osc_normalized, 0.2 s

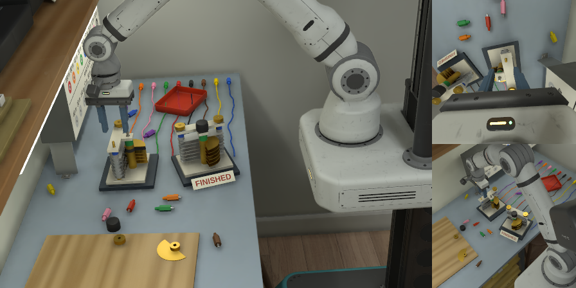R 639 -44 170, 0 0 -100, 99 -14 0, 42. Base. Camera 374 1312 924, 1 -85 -52, -100 3 -6

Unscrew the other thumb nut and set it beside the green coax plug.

[0.012, -0.198, 0.007, -0.009, -0.003, -0.502, 0.25, 0.000, 0.000, 0.000]
